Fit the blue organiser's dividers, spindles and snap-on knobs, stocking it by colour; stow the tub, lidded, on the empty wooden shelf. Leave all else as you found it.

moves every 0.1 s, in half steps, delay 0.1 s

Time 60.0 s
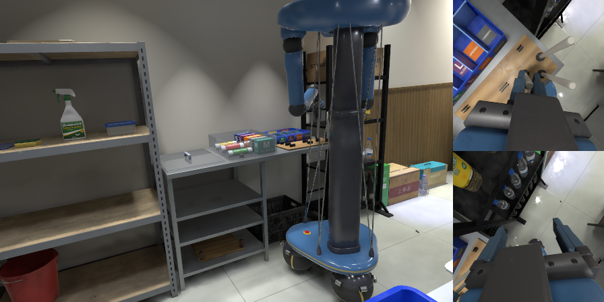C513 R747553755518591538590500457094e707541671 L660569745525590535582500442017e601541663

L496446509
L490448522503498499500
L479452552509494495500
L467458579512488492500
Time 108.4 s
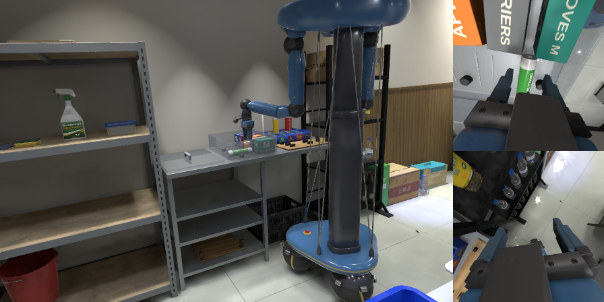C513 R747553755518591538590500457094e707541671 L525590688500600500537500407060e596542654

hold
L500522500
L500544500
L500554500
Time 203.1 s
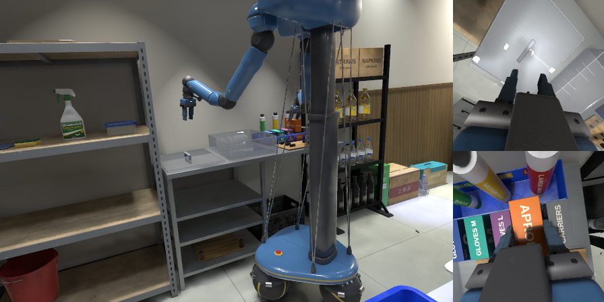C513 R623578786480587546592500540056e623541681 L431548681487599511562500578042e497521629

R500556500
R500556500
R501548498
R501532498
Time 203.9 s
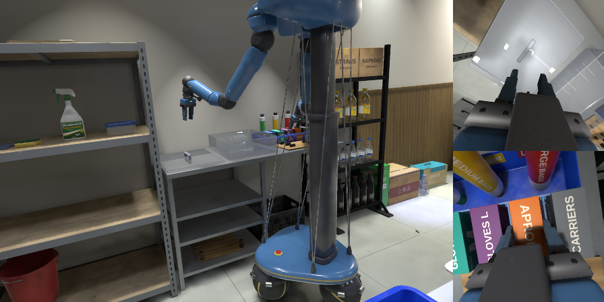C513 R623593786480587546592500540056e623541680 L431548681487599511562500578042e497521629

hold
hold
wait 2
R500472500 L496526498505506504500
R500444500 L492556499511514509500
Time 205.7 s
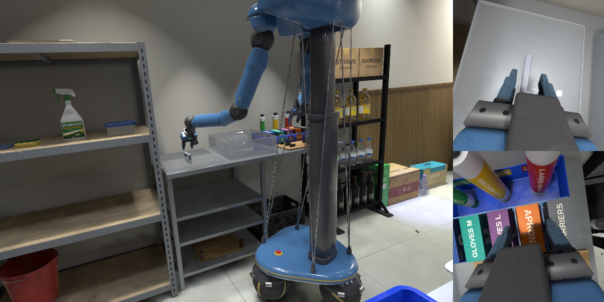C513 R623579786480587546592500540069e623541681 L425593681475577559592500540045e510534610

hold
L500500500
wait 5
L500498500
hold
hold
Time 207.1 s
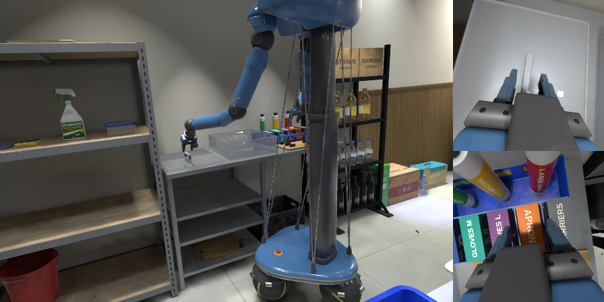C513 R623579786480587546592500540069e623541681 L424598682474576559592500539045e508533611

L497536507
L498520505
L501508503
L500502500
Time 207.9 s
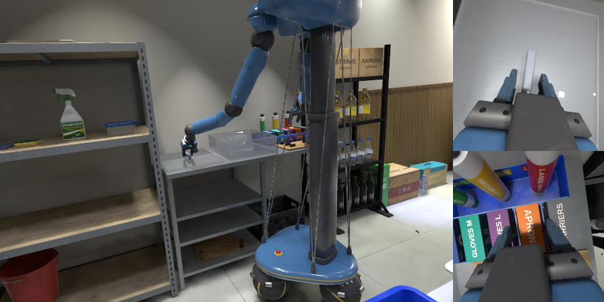C513 R623579786480587546592500540069e623541681 L424605684475576560592501538040e504530614

L500500500500500500461
hold
hold
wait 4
L500474500
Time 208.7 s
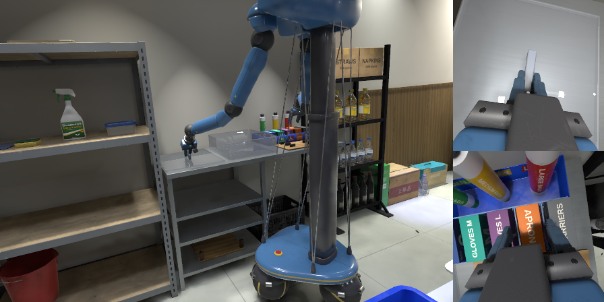C513 R623579786480587546592500540069e623541681 L424605684475576560592500538018e504530614

L500448500
L500422500
L503402499
L512394503
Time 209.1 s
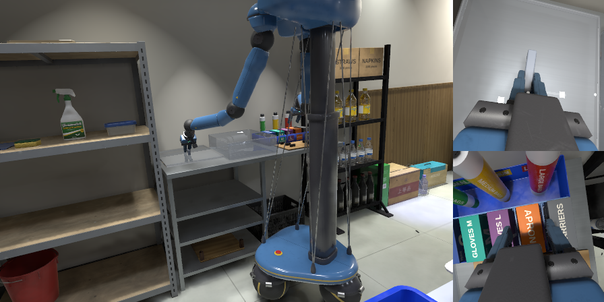C513 R623579786480587546592500540069e623541681 L423596684475577559592500538018e507532612

L525398509
L545412518
L565430527
L583454535
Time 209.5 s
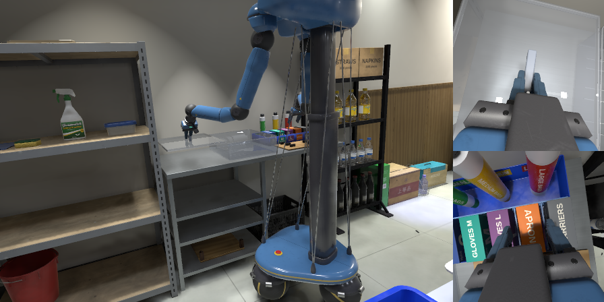C513 R623579786480587546592500540069e623541681 L429574685475577559592501538018e513535610

L595474538
L601488538
L601496538
L601500538
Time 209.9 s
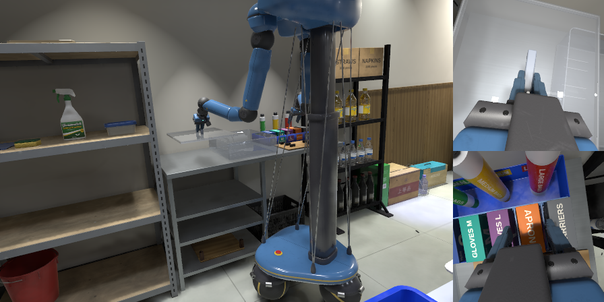C513 R623579786480587546592500540069e623541681 L449567694474576559592501539018e524539608

L599502538
L599500538
L599498538
L599496538502504501500
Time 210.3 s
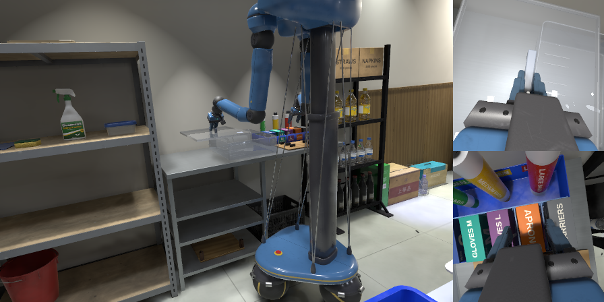C513 R623579786480587546592500540069e623541681 L474568703474576559592501539018e535541605

L600496536
L600496536501502498500
L599500538
L597508539
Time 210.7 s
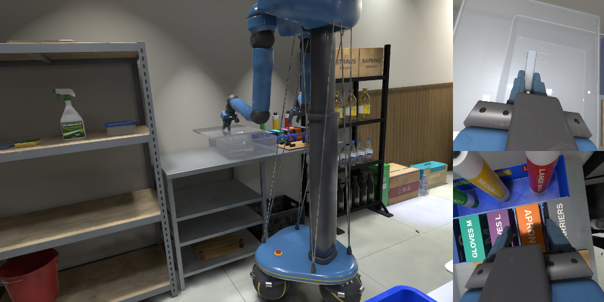C513 R623579786480587546592500540069e623541681 L496567712475576560593501538018e539541604

L591516536
L569526526
L544530515
L519520506
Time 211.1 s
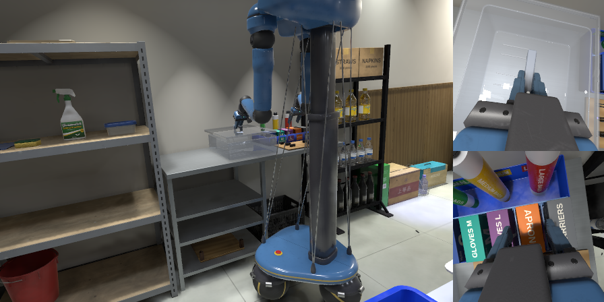C513 R623579786480587546592500540069e623541681 L512571719475576560593501538018e541541606

hold
hold
hold
hold
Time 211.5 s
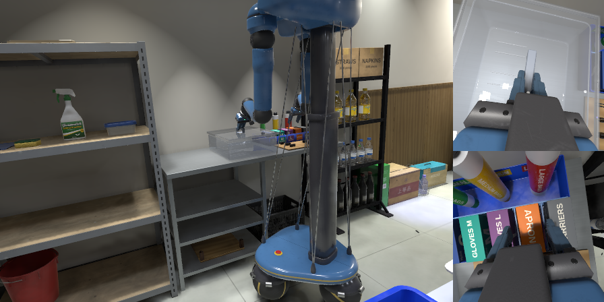C513 R623579786480587546592500540069e623541681 L514574719476576560593500537018e541541606

hold
L500508500
L500516500
L500518500
L501516498
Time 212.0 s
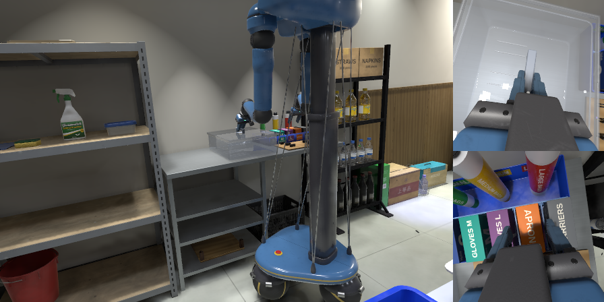C513 R623579786480587546592500540069e623541681 L514576720476576560593500537018e541541606

L501516498
L501516498
L501516498
L499524497
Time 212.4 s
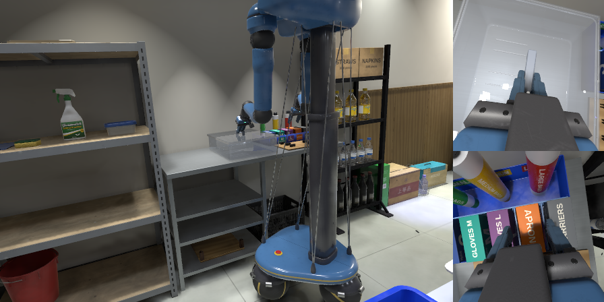C513 R623579786480587546592500540069e623541681 L514579720476576560593500537018e541541606

L499532497
L499538497
L501540498
L499536497
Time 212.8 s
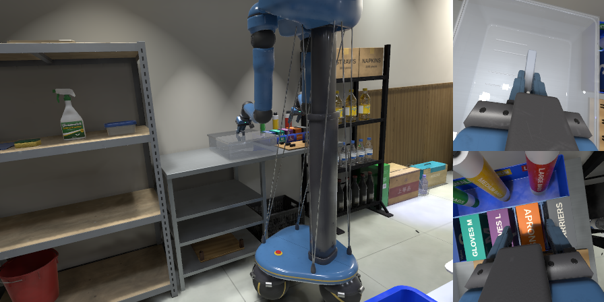C513 R623579785480586546592500540069e623541680 L514579720476576561593500537018e541541606

L499520497
L501502498
L501498498
hold
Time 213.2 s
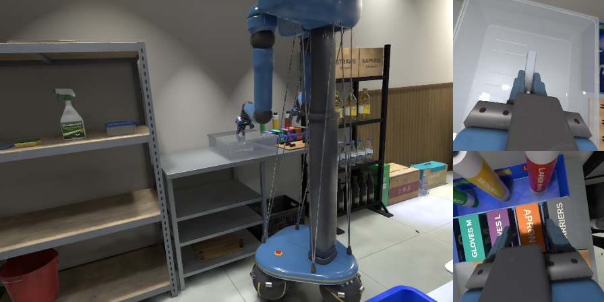C513 R623580786480587546592500540069e623541680 L514579720475575561593500537018e541541605

hold
hold
hold
R496500498 L501496498
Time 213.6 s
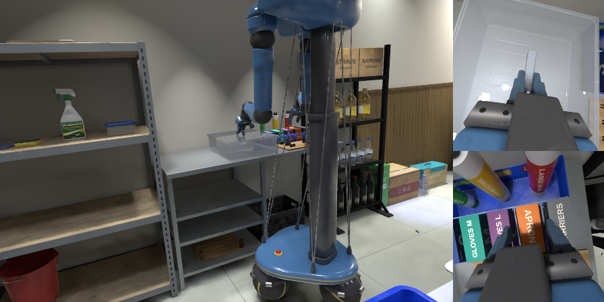C513 R623579786480587546592500540069e623541681 L514579720475575561593500537018e541541605

R481496485496502498500 L500482500
R461490470490506498500 L495466496
R442482452480512496500 L480456482500496500500
R434474442471516491500 L461458465502488501500
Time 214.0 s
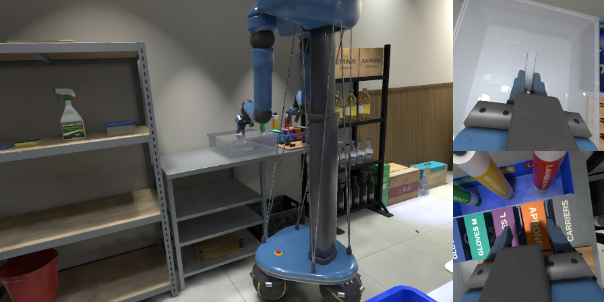C513 R619578783482588543592500538069e622541679 L514576719476577559593500537018e541541606

R431470439465518489500 L438462444501480503500
R434472442465516489500 L422464430501474503500
R442480452475512493500 L416470423502470501500
R456488465486506496500 L414474422502470501500
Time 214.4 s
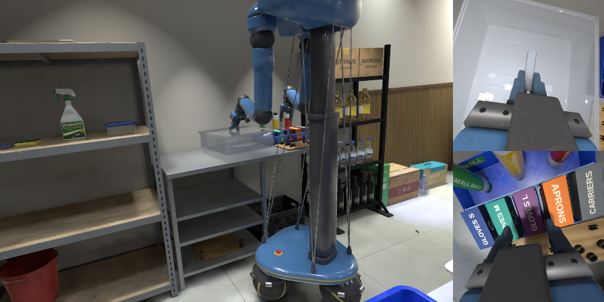C513 R604573770494597523597500526069e619541681 L501568708468577555587501550018e541542600

R476494480 L416476423501472503500
L417474421501472503500
L417476421501472503500
L418476424501474503500
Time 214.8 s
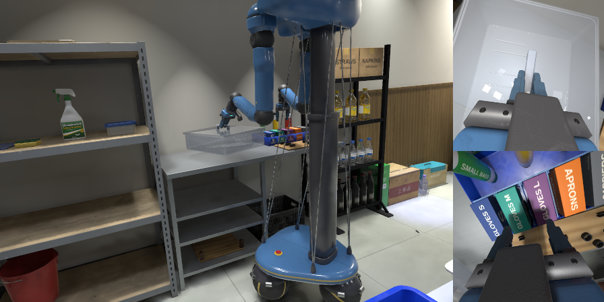C513 R598571765496598518597500523069e618541682 L482564691456577547574501568018e542542594

L430480436501480503500
L449484451499488502500
L473490473
L492492492502498501500
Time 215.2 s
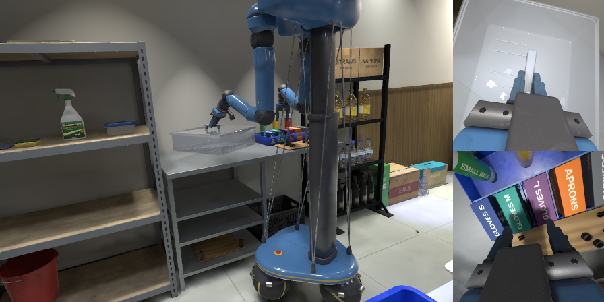C513 R598571765496598518597500523069e618541682 L467560677449577539563501578018e543542593

hold
hold
hold
hold
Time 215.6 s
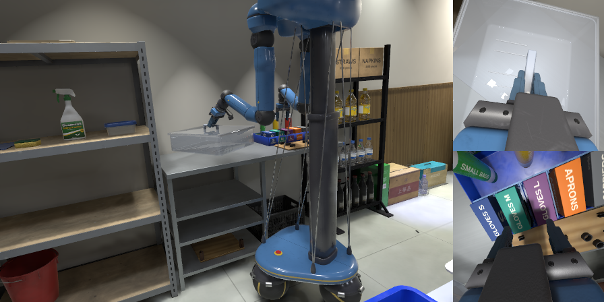C513 R598571765496598518597500523069e618541682 L466560676449576539562501579018e543542593

R501498498 L501496498501500503500 B499502496
B497507485
B494513470
B491520455
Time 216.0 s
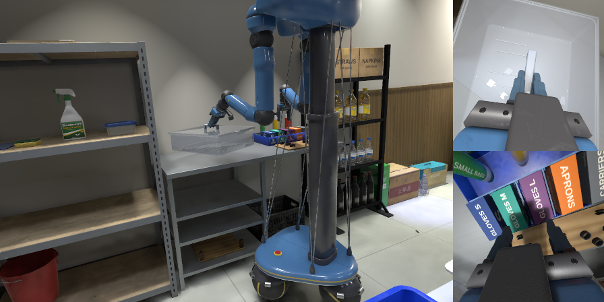C513 R602571764497598517598500520069e618541680 L467560678449576541564501577018e542542592

B489525444
B488529436
B487530432
B487530432
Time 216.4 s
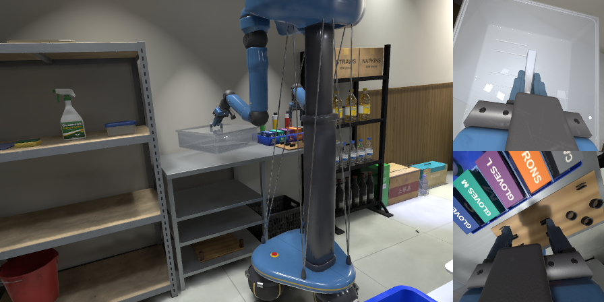C513 R623571748500598518600500503069e624541665 L475560688458576550577501564018e534542591

B488528437
B490524445
B493518456
B495512471
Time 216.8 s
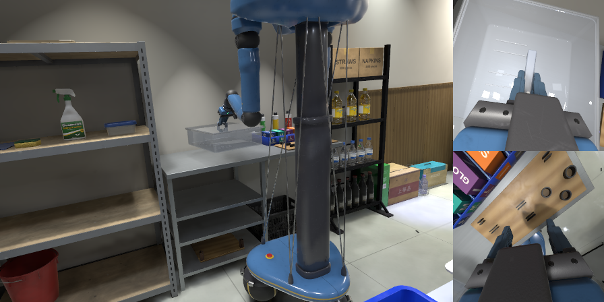C513 R642571728503598518599500483069e628541644 L486560698468576557588501547018e524542592

B497506486
B496505490
B491510479
B483520461
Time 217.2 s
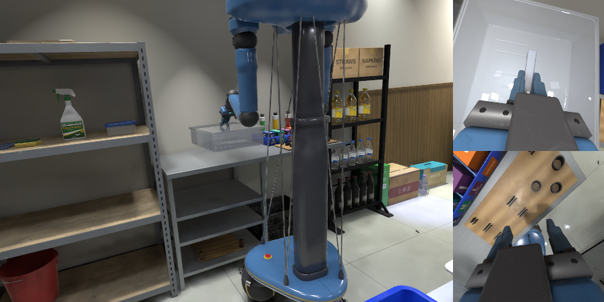C513 R646571724504598517598500479069e628541641 L488560700470576558590501544018e522542592

B477529447
B474533440
B474533439
L497496497 B476530445
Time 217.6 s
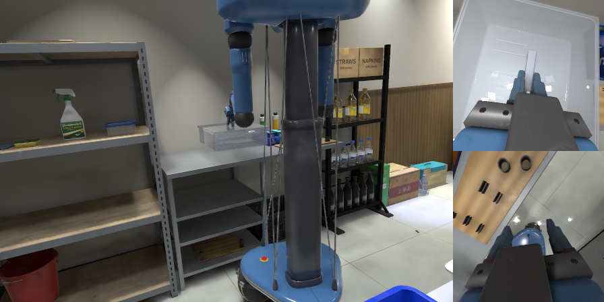C513 R658571697507598517593500463069e627541621 L499560700480576562596501529018e515542589

B482524456
B489514472
B496505488
B496504494
